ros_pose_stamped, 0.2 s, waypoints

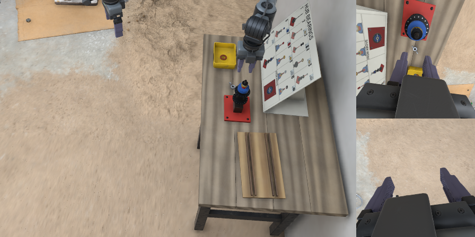R 579 -93 1097, 0 0 -100, 36 93 0, 94. L 333 373 1040, 0 0 -100, 67 -75 0, 32. Base. Camera 1227 814 2153, -41 -35 -84, -70 72 5
right_pose: {position: {x: 0.5789, y: -0.0930, z: 1.0966}, orientation: {x: 0.183, y: 0.983, z: 0.000, w: 0.000}}
right_gripper: {position: 0.0940}
left_pose: {position: {x: 0.3332, y: 0.3728, z: 1.0401}, orientation: {x: -0.934, y: -0.356, z: -0.001, w: 0.001}}
left_gripper: {position: 0.0324}
base: {forward: 0.0000, left: 0.0000, turn_left: 0.000}

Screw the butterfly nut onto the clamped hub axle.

right_pose: {position: {x: 0.5785, y: -0.0932, z: 1.0963}, orientation: {x: 0.184, y: 0.983, z: 0.002, w: -0.001}}
left_pose: {position: {x: 0.3067, y: 0.3444, z: 1.0121}, orientation: {x: -0.874, y: -0.487, z: 0.001, w: -0.002}}
base: {forward: 0.0004, left: -0.0003, turn_left: 0.000}
